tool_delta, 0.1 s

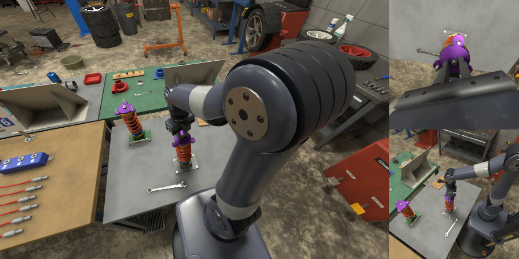R -54 511 369, 0 100 1, 74 0 67, 24. Base. Head -16 52. Camera 802, 0 78 62, 100 0 0

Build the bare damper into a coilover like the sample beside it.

R500500500500500464505 B500500500
